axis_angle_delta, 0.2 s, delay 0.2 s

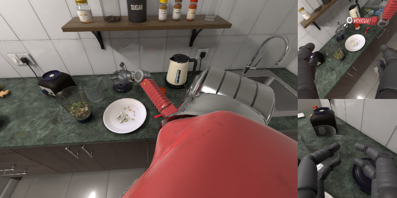R 589 -509 158, 93 5 -36, 4 -100 -4, 28, tips 19 -22 147, 18 22 146, -18 22 146, -18 -22 147. L 392 84 520, 5 -88 -48, -90 16 -40, 126, tips 18 74 147, 18 -74 147, -18 -74 147, -18 74 147. Camera 54 -68 656, 35 -58 -73, -86 -52 0

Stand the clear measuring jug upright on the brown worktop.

right position: -1.2 -0.1 3.2; rotation: 0.22 -0.77 0.60 0.1; gripper: 2.8; thumb: 0.0 0.0 -0.1; index: 0.0 0.0 0.0; middle: 0.0 0.0 0.0; ring: 0.0 0.0 0.0
left position: 0.0 0.0 0.0; rotation: 0.03 -0.87 0.49 0.1
